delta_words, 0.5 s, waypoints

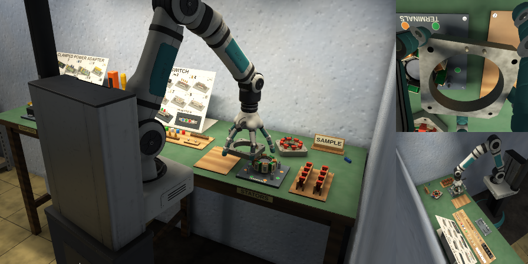R 181 552 1112, 0 100 0, -15 0 99, 121, tips 0 -68 147, 89 -29 145, 41 56 147, -40 56 147, -90 -29 145. Base. Camera 644, 0 40 92, 100 0 0

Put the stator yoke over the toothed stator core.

R right 68 down 3 near 32 ccw 8 close 15t500524498i501500500m485482499r515484499l500500500 B500500500
